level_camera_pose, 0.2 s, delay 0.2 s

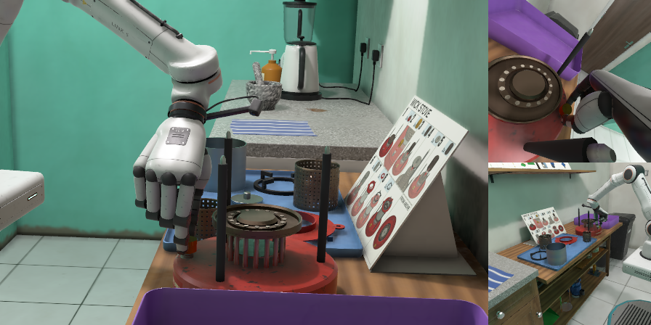R -84 401 1118, 0 100 -1, -19 -1 -98, 11, tips 19 45 176, 23 91 178, 9 63 98, -14 59 88, -31 59 79. Camera 492, 1 24 97, 100 -3 0
R479600529500600499481499402011t500500500i500500500m500500500r500500500l500500500

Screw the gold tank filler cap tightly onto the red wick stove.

R479600529500600500481500402018t500495500i501504500m500500499
